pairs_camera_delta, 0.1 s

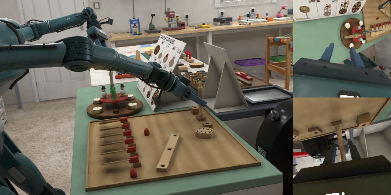R 195 13 1174, 84 47 26, -14 -28 95, 38. L -199 -211 1540, 38 90 -21, -35 -7 -93, 48. Base. Camera 450, -8 -95 -29

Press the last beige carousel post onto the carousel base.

R: position x=+0 y=+0 z=+0 rotation rx=+0.0 ry=+0.0 rz=-0.1 | L: position x=+0 y=+0 z=+0 | base forward=+0 left=+0 turn_left=+0.0
